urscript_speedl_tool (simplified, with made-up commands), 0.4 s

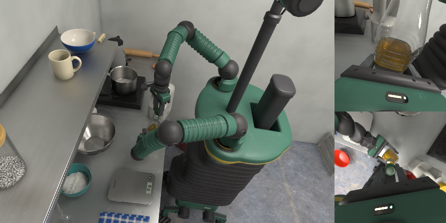R 56 870 815, 1 100 0, -53 0 85, 36. L 56 1078 827, 31 48 82, 94 0 -35, 76. Base. Camera 2072, 9 73 68, 99 -12 0

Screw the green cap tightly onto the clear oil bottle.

right: speedl(in_tool([0.011, 0.000, 0.045, 0.00, 0.00, 0.00]), a=5)
right: rq_move(253)
left: speedl(in_tool([0.000, 0.000, 0.000, 0.00, 0.00, 0.00]), a=5)
left: rq_move(100)
set_base([0.000, 0.000, 0.000])
